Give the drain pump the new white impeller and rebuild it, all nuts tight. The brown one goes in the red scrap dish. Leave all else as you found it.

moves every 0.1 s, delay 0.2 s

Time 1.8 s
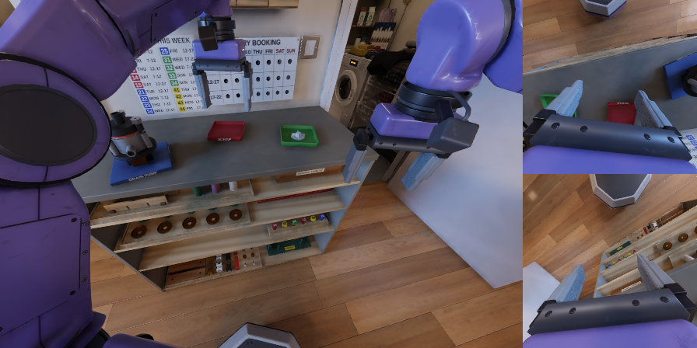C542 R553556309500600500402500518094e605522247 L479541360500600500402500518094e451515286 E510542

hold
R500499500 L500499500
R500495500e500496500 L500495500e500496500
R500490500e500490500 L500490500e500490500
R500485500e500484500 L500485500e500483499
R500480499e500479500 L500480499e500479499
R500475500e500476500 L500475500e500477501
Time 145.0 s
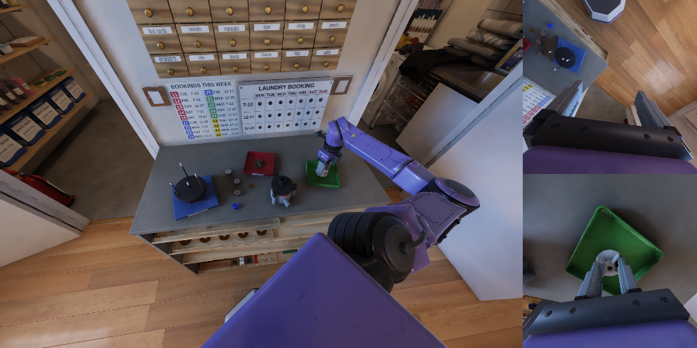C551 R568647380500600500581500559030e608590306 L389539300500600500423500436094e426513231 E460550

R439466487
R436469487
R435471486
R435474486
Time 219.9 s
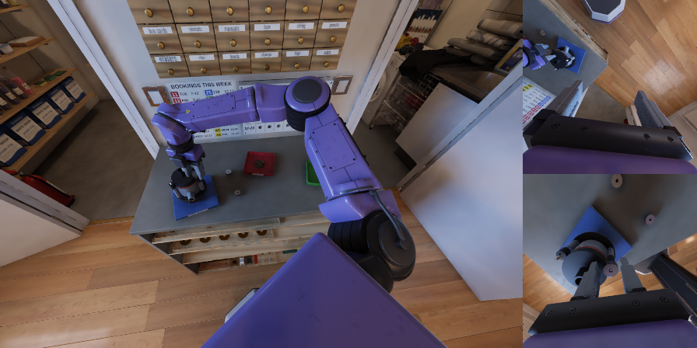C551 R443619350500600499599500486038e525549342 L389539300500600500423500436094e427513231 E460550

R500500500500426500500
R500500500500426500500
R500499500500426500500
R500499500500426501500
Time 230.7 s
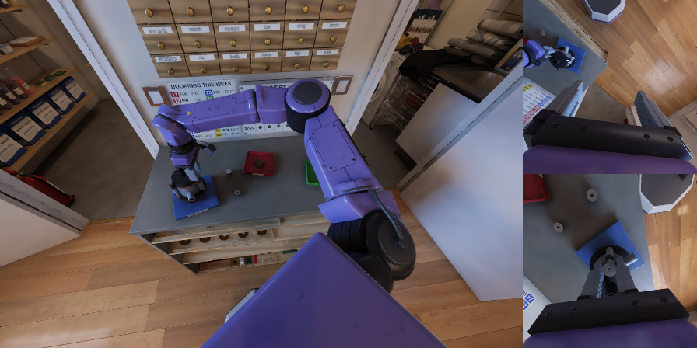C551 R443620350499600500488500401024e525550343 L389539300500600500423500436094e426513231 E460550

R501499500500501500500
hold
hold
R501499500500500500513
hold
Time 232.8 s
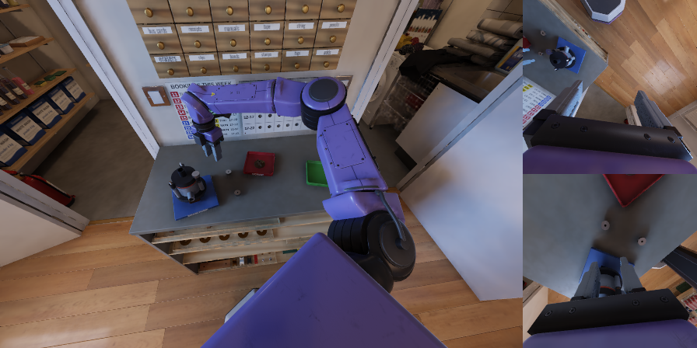C551 R457619373500600499589500454037e534550344 L389539300500600500423500436094e426513231 E460550

R511557519500434500500
R507550511501435500500
R503540505501438501500
R500523501501456501500
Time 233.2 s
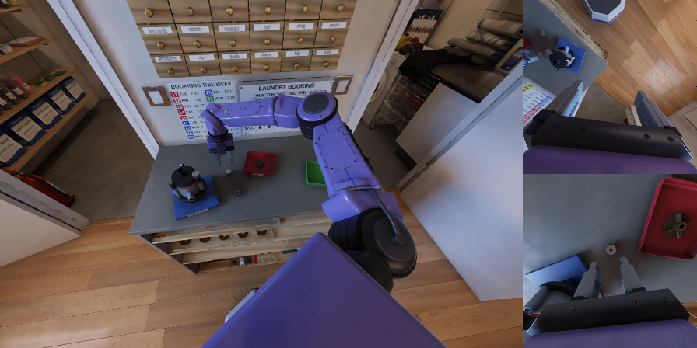C551 R462639382501600499595500530037e535559347 L389539300500600500423500436094e426513231 E460550

R500510500
R500502500500494500500
hold
hold
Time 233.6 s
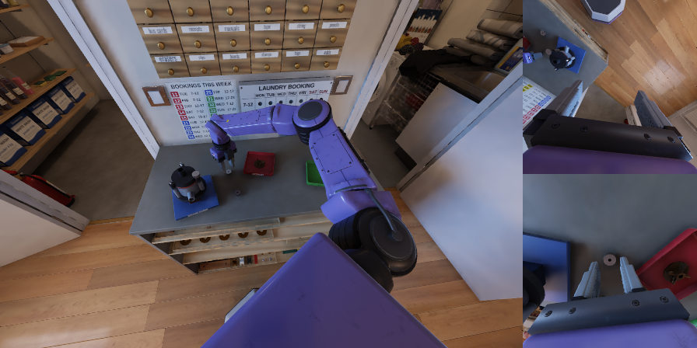C551 R463647383500600500570500571037e534564348 L389539300500600500423500436094e426513231 E460550

hold
R499507499
R499515499
R499521499
R500520500
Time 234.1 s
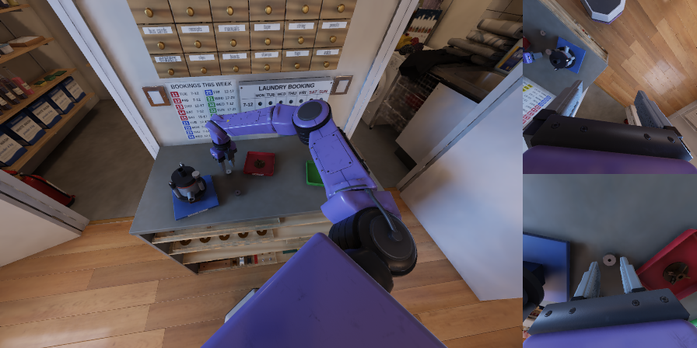C551 R463647383500600500570500571037e533564348 L389539300500600500423500436094e426513231 E460550

R500515500
R501510500
R500505500
R500502500500500500462
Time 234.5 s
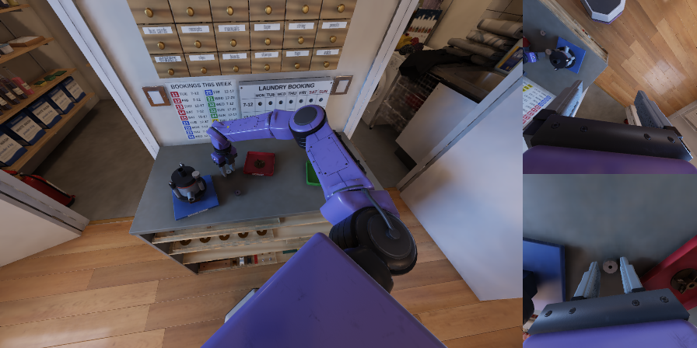C551 R463654383500600499570500571037e532568348 L389539300500600500423500436094e427513231 E460550

hold
hold
hold
R500499500
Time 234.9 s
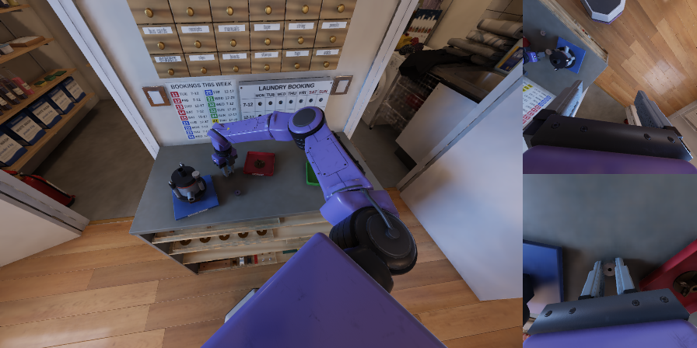C551 R462656383500600499570500571023e531569348 L389539300500600500423500436094e426513231 E460550

R500494500
R500488500
R500479500
R500471499500496500500
R499461498500478500500
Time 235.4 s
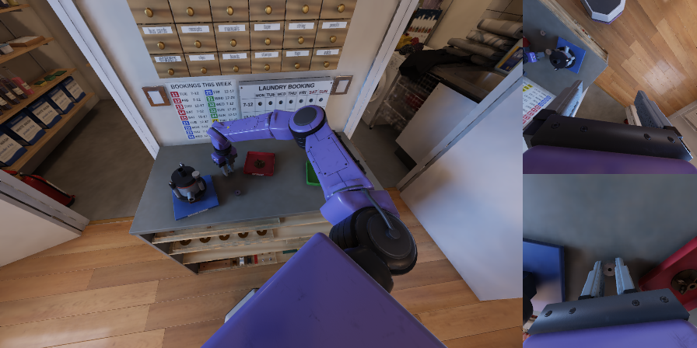C551 R462653383500600499570500571023e532568348 L389539300500600500423500436094e427513231 E460550

R497452496500457500500
R493444493500442500500
R488440487500436500500
R481440480500435500500
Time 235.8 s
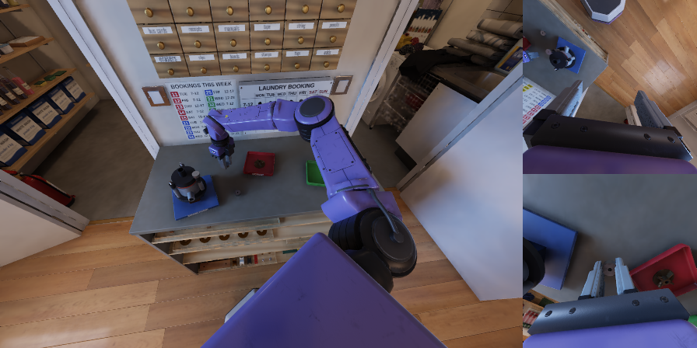C551 R462640382500600500545500589023e534562347 L389539300500600500423500436094e426513231 E460550

R476444474500435500500
R470450469500435500500
R466456464500435500500
R462464460500435499500
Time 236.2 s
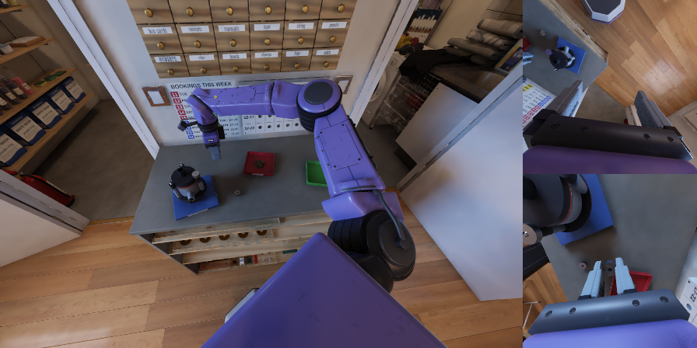C551 R455619376500600500469499595023e533551345 L389539300500600500423500436094e426513231 E460550

R459471457500435499500
R457480454499435499500
R455487454499435500500
R456497454499435501500
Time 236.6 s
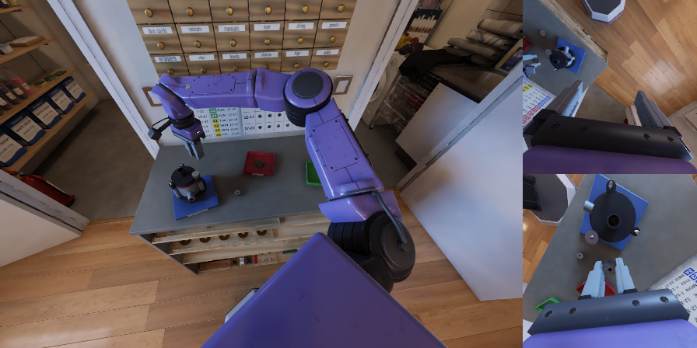C551 R442607362501600501411500546023e524545340 L389539300500600500423500436094e426513231 E460550

R459507457500435501500
R469517466500435501500
R479523477500439500500
R489522489500457500500
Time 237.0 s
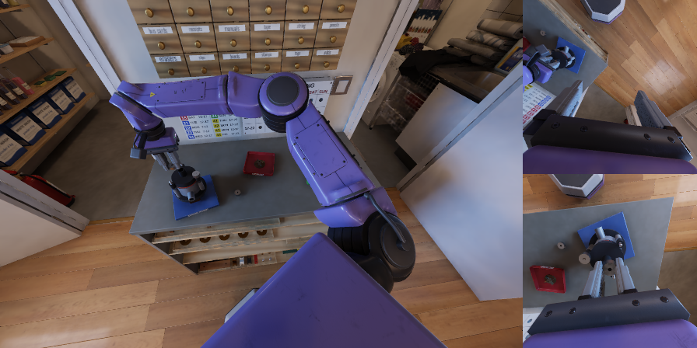C551 R427606346500600500405500469023e511544335 L389539300500600500423500436094e427513231 E460550

R496517496500478500500
hold
R501503500
hold
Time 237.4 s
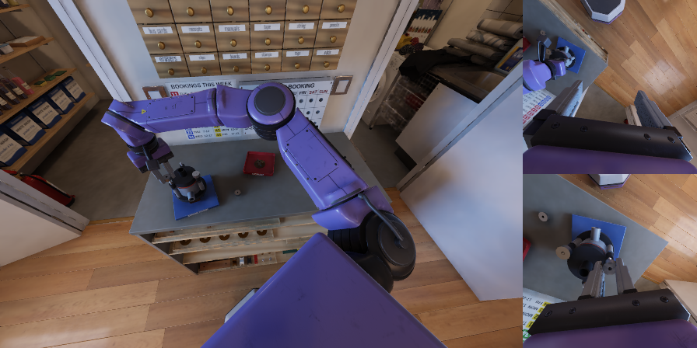C551 R423613342500600500430500429023e506548333 L389539300500600500423500436094e427513231 E460550

hold
hold
R500501501
R500503501
R500506501
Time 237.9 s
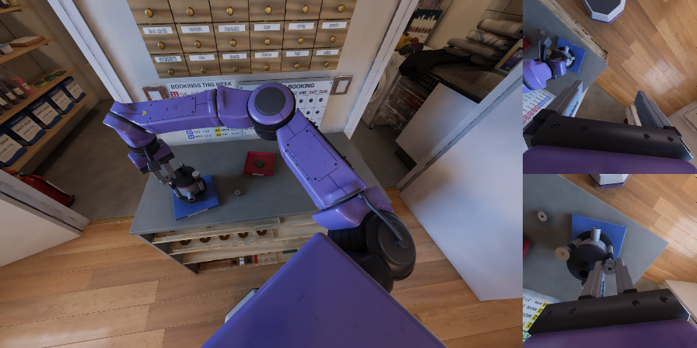C551 R423614342500600500430500429023e506548333 L389539300500600500423500436094e427513231 E460550

R500507500
R500506499
R500504500
hold
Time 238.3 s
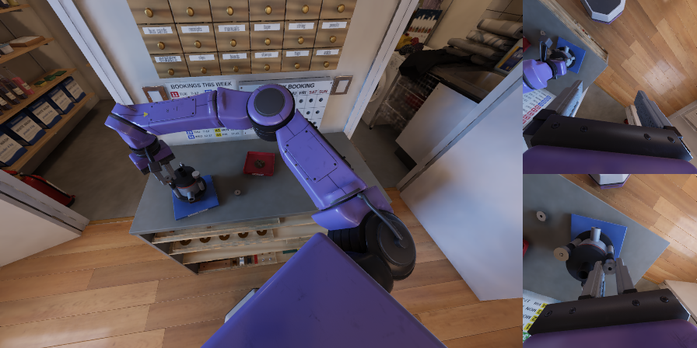C551 R423615342500600500430500429023e506549333 L389539300500600500423500436094e426513231 E460550

hold
hold
R500504500500498500500
R500508500500501500500
R500509500500522500500
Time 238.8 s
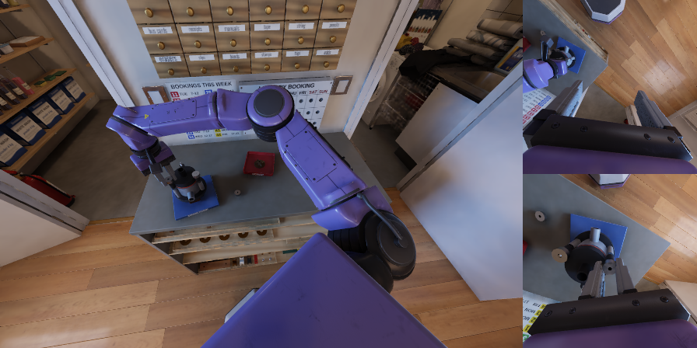C551 R423616342500600500430500429023e506550333 L389539300500600500423500436094e426513231 E460550

R500505500500547500500
R500502501500566500500
R500502501500573500500
R500502501500575500500
